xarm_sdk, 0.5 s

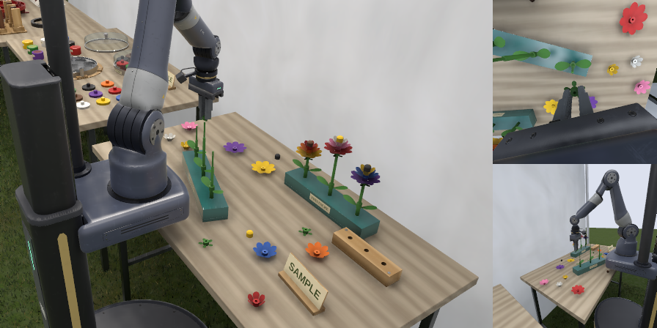R 383 213 200, 1 0 -100, -21 98 0, 15. Base. Camera -359 -1013 876, 52 69 -51, 82 -57 6
arm.set_servo_cartesian([383.5, 212.9, 200.1, 179.9, 0.3, -167.6])
arm.set_gripper_position(117)
base.move(0.0, 0.0, 0.0)

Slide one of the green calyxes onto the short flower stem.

arm.set_servo_cartesian([358.8, 209.8, 197.0, 179.9, 0.3, -167.7])
arm.set_gripper_position(97)
